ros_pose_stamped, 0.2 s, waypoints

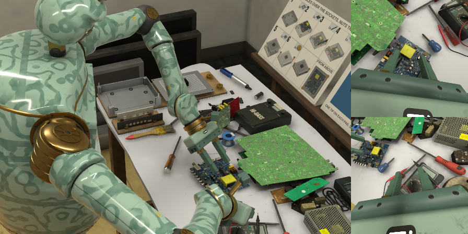R 504 -110 103, 53 53 -67, 71 -71 0, 40. L 499 134 67, 47 -51 -72, -77 -64 -4, 48. Base. Camera 159 -1186 1159, 13 82 -56, 99 -15 0
right_pose: {position: {x: 0.5037, y: -0.1100, z: 0.1033}, orientation: {x: -0.843, y: -0.350, z: -0.376, w: 0.156}}
right_gripper: {position: 0.0397}
left_pose: {position: {x: 0.4990, y: 0.1338, z: 0.0672}, orientation: {x: 0.838, y: -0.398, z: 0.346, w: 0.141}}
left_gripper: {position: 0.0481}
base: {forward: 0.0000, left: 0.0000, turn_left: 0.000}

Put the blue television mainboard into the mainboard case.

right_pose: {position: {x: 0.5036, y: -0.1100, z: 0.1034}, orientation: {x: -0.843, y: -0.351, z: -0.376, w: 0.156}}
left_pose: {position: {x: 0.5075, y: 0.1264, z: 0.0677}, orientation: {x: 0.805, y: -0.465, z: 0.325, w: 0.172}}
base: {forward: 0.0002, left: -0.0001, turn_left: 0.000}
